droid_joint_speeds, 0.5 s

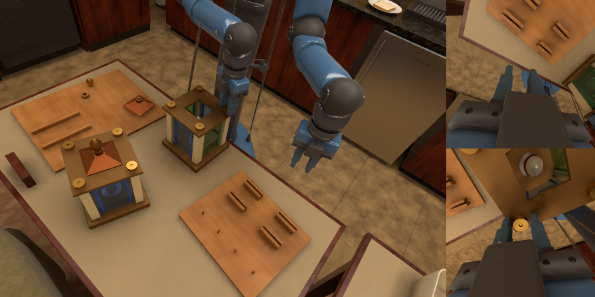R joints -49 15 85 0 -100 86, 373 125 196, 0 0 -100, -59 -81 0, 34. L joints 21 16 88 0 -104 -21, 502 379 220, 0 0 -100, 1 -100 0, 28. Torso joints 836. Base. Camera 992 280 765, -62 -14 -77, -37 92 13

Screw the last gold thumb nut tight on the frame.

[0.01, 0.00, -0.01, 0.01, 0.00, -2.14, 0.64, 0.00, 0.00, 0.00, 0.00, 0.00, 0.00, 0.70, 0.000, 0.000, 0.000, 0.000]
